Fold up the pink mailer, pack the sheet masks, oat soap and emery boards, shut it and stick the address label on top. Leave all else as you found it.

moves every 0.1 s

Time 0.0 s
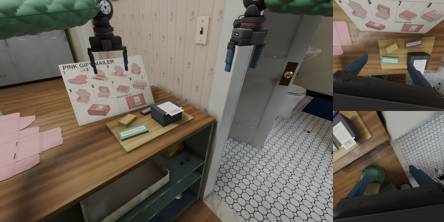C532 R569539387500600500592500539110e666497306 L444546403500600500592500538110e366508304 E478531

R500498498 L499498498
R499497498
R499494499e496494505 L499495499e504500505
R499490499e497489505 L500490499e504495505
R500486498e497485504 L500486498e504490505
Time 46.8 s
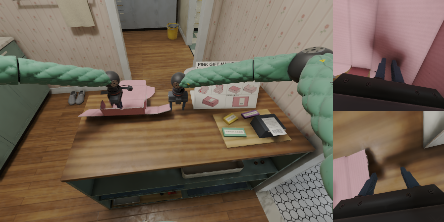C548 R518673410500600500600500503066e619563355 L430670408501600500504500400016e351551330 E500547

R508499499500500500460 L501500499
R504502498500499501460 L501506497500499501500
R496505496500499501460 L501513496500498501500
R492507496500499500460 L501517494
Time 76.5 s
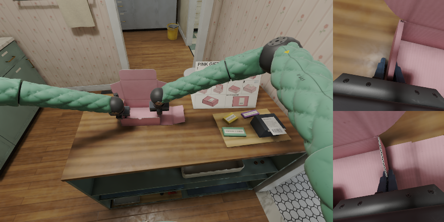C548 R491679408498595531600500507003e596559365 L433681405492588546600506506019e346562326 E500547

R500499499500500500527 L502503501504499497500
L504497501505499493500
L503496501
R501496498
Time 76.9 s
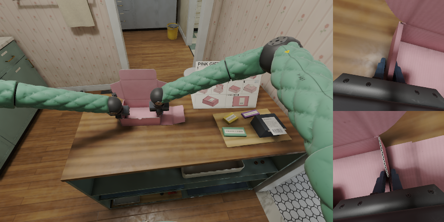C548 R491679407498595531600500507028e596559364 L434680404497588548600500507019e344563323 E500547

R502477492 L501499500502500500500
R505459487 L501500499502500500481
R515454488496500500500
R528463492491500500500e523477493 Le505505504
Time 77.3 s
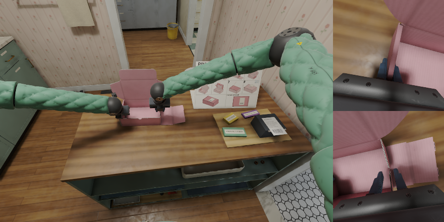C548 R492669403498595531600500507030e602550362 L434680404497587549600499506010e344564322 E500547

R540479501486500499500
R548493508483500499470
R553505510483500499500
R551510509486500499500
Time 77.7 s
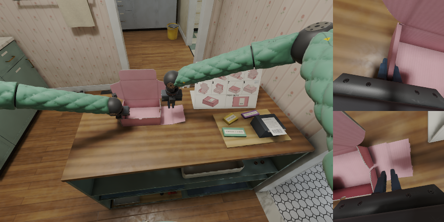C548 R508662405499599512600500507013e615548358 L434680405497587549600500507009e344564322 E500547

R548519506491501499500
R545527504
R538532501499500500500e512521494
R530531501
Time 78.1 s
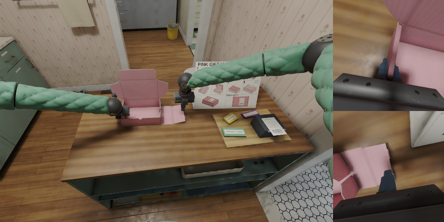C548 R529673408500600500600500506000e624554353 L434680404497587549600500507009e343564322 E500547

R517526500
R509521499
R503512499
R501503500500500500500
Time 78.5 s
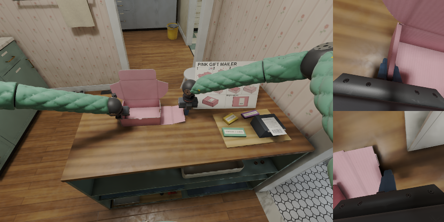C548 R533683408500600500600500507000e625559352 L434680404497587549600500507009e343564322 E500547

hold
hold
R497499500
R494497502
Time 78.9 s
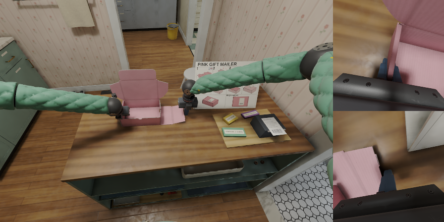C548 R533683408500600500600500507000e625559353 L434680404497587549600500507009e343564322 E500547

R492490501
R492482500
R490478498
R487479498
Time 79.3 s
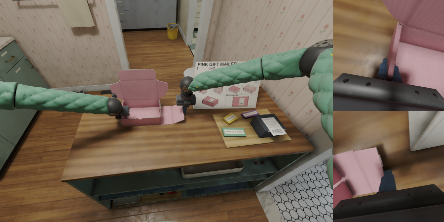C548 R530678409500600500600500507000e624556353 L434680404497587549600500507009e343564322 E500547

R484482498
R482484498500500500500
R480486498e481497509
R479489498
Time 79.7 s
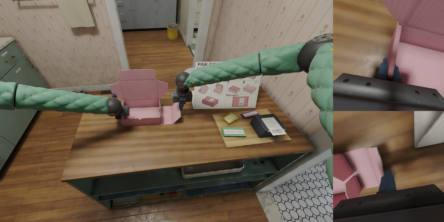C548 R523670409501600500600499507000e620553356 L433680404497587549600500507009e343564322 E500547

R479495498
R481501497500500500530
R491507498
R501510499500500501540
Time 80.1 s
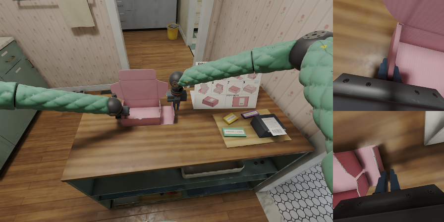C548 R516670408501600500600499507021e615553358 L434680404497587549600500507009e344564322 E500547

R511508499500500501540
R516504499500500500526
R512501499
R505500499
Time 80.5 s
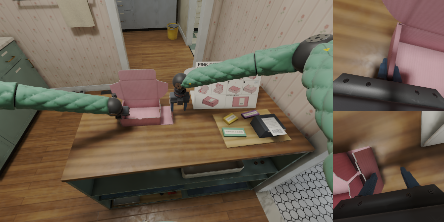C548 R520672408500600500600500507066e618554356 L434680404497587549600500507009e344564322 E500547

hold
hold
hold
hold
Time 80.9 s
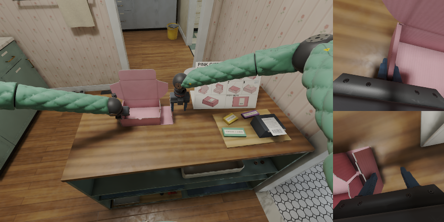C548 R521673408501600500600499507066e618554356 L434680404497587549600500507009e344564322 E500547

R496493499
R489486498
R482481498
R478481498
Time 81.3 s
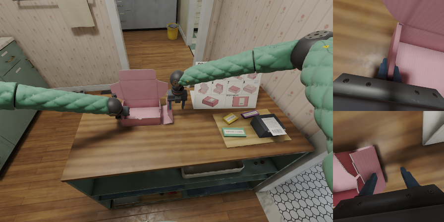C548 R516668408501600500600499507066e616552357 L433680404497587549600500507009e343564322 E500547

R474483497e478497510
R471486497e474499510
R469491497e473504510
R468496497e471507510
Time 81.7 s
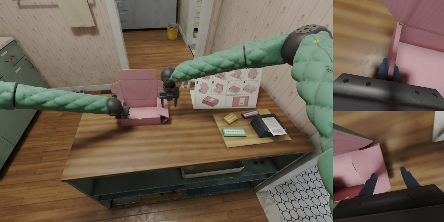C548 R505663407501600500600499507066e608549360 L434680404497587549600500507009e344564322 E500547

R470501497e469510510
R473505497501500501503e473510508
R479508497507500501500e478507507
R484510498514500501489e483504505
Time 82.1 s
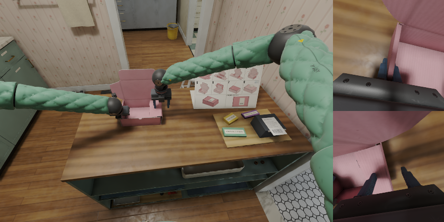C548 R493665406500600506600500507069e599550363 L434680404497587549600500506009e344564322 E500547

R488511498518499501500
R492509498518500501500
R496506498512500501500
hold
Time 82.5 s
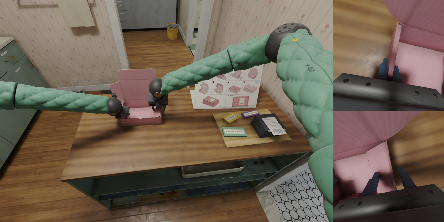C548 R490668406498597526600500507055e596549364 L434680404497587549600500506009e344564322 E500547

hold
hold
hold
hold
R500505499507500500485
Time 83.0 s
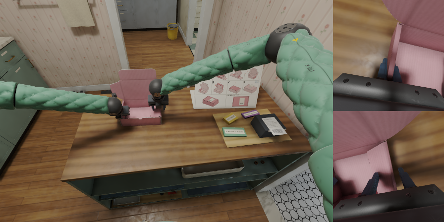C548 R490668406498596526600500507055e596549364 L434680404497587549600500506009e344564322 E500547

R499510499514500500476
R500512498516500500500
R502511500515500500500
R502512502511500501500
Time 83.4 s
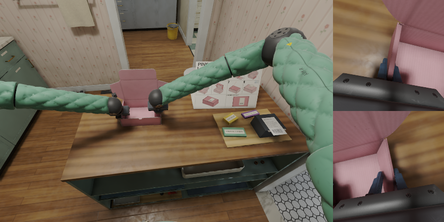C548 R489673406497589546600500507031e595553364 L434680404497587549600500506009e344564322 E500547

R502514504507500501497
R502512506504500500500
R502511505502500500493
R503506502
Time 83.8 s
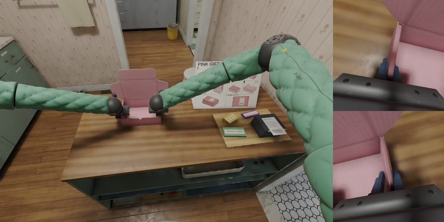C548 R489678409497586550600500507022e594557364 L434680404497587549600500507009e344564322 E500547

R504503500500500500490
R506501500500500500492
R505500500
hold
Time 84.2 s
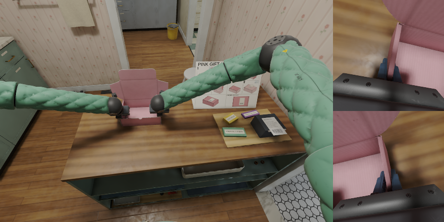C548 R491678409496586550600500507016e595558364 L434680405497587549600500507009e344564322 E500547

hold
hold
R503499500500500499492
R503499500500500499492
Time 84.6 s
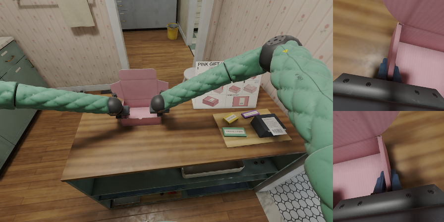C548 R491679409496587550600500507015e595558364 L434680404497587549600500507009e344564322 E500547

R503499500500500500492
R502499499500500500495
R501499499500501500495
R501499499500500500495
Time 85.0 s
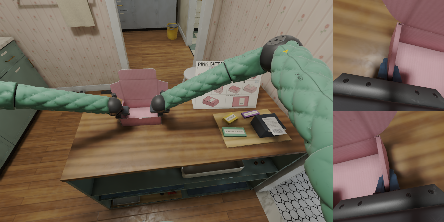C548 R491679409496587550600500507009e595558364 L434680404497587549600500507009e344564322 E500547

hold
R501499499500500500500
hold
hold
